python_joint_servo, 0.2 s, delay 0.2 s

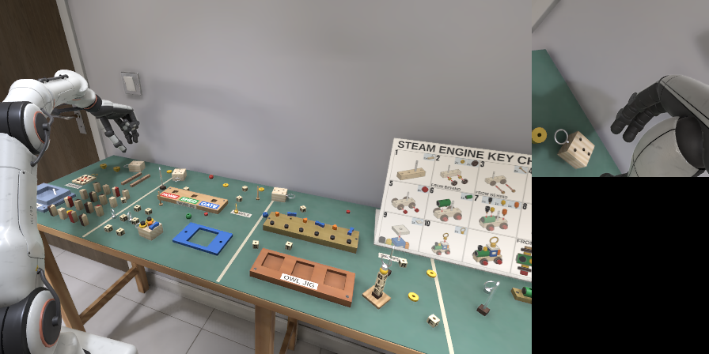R joints -32 37 57 -52 64 11, 782 318 133, 14 -28 -95, 98 19 9, 57, tips 21 27 177, 34 106 178, 9 106 178, -14 57 94, -31 56 84. Torso joints 364. Camera -124 -455 530, 87 19 -45, 23 -97 2
arm.servo_j([-0.552, 0.641, 0.994, -0.905, 1.112, 0.191])
arm.gripper.move(0.057)
arm.move_thumb(0.021, 0.027, 0.177)
arm.move_index(0.034, 0.106, 0.178)
arm.move_middle(0.009, 0.106, 0.178)
arm.move_ring(-0.014, 0.057, 0.094)
arm.move_little(-0.031, 0.056, 0.084)
torso.move(0.364)

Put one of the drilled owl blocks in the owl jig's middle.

arm.servo_j([-0.541, 0.662, 0.973, -0.872, 1.095, 0.185])
arm.move_thumb(0.021, 0.028, 0.177)
arm.move_middle(0.009, 0.105, 0.178)
arm.move_little(-0.030, 0.056, 0.084)
